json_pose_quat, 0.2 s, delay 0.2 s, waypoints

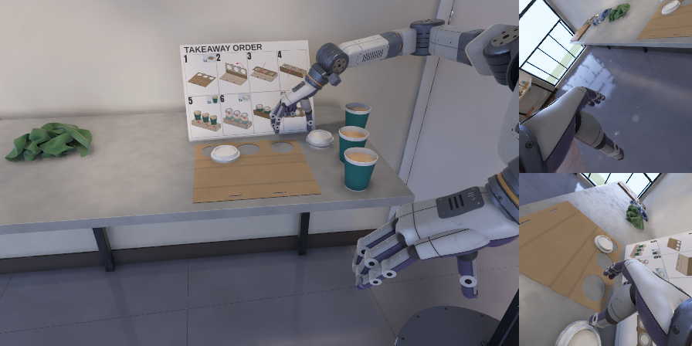R 521 -429 827, 0 0 -100, 100 8 0, 84, tips 15 -3 125, 24 96 126, 7 97 126, -10 40 66, -21 39 60. L 451 269 952, 0 0 -100, -95 31 0, 96, tips 15 12 123, 21 -106 124, 4 -106 125, -13 -107 122, -28 -104 102. Base. Camera 640 563 1279, -2 -85 -52, -100 2 0
{"right": {"position": [0.521, -0.429, 0.827], "rotation": [0.002, -0.677, -0.736, -0.001], "gripper": 0.084, "thumb": [0.015, -0.003, 0.125], "index": [0.024, 0.096, 0.126], "middle": [0.007, 0.097, 0.126], "ring": [-0.010, 0.040, 0.066], "little": [-0.021, 0.039, 0.060]}, "left": {"position": [0.451, 0.269, 0.952], "rotation": [0.003, -0.586, 0.810, -0.001], "gripper": 0.096, "thumb": [0.015, 0.012, 0.123], "index": [0.021, -0.106, 0.124], "middle": [0.004, -0.106, 0.125], "ring": [-0.013, -0.107, 0.122], "little": [-0.028, -0.104, 0.102]}, "base": [0.000, 0.000, 0.000]}

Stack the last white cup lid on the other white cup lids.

{"right": {"position": [0.620, -0.402, 0.821], "rotation": [0.000, -0.697, -0.717, -0.001], "index": [0.023, 0.097, 0.126], "middle": [0.007, 0.097, 0.125]}, "left": {"position": [0.451, 0.270, 0.952], "rotation": [-0.001, -0.588, 0.809, 0.000]}}
